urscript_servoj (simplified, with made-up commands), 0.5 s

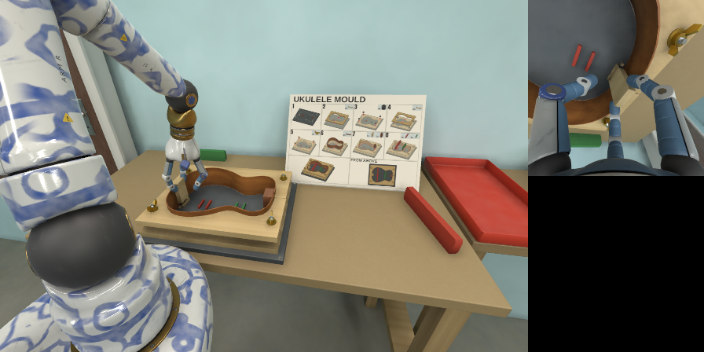R joints -47 21 -47 123 38 48 -117, 424 91 91, 0 21 -98, -2 98 21, 47, tips 0 -39 147, 26 12 150, -26 12 150. Torso joints 500. Base. Camera -117 -280 463, 84 20 -51, 21 -98 -4
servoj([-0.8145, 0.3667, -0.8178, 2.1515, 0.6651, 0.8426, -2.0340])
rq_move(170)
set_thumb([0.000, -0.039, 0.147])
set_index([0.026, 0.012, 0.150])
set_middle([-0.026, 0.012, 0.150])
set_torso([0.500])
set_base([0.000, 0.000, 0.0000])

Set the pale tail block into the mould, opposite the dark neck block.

servoj([-0.7579, 0.3827, -0.7797, 2.1541, 0.7279, 0.8546, -2.1094])
rq_move(197)
set_thumb([0.000, -0.039, 0.146])
set_index([0.016, 0.010, 0.148])
set_middle([-0.015, 0.010, 0.148])
